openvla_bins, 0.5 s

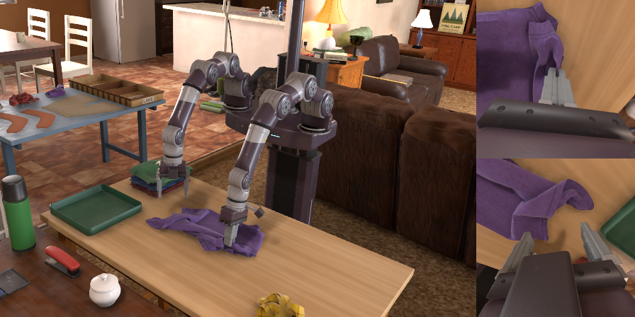R -238 128 1662, -5 93 37, -99 0 -15, 84. L -30 279 1530, -17 96 24, -57 10 -81, 4. Base. Camera 1711, 5 -91 -40

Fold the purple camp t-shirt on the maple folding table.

134 130 127 135 62 99 229 128 128 128 128 128 128 9 128 128 128
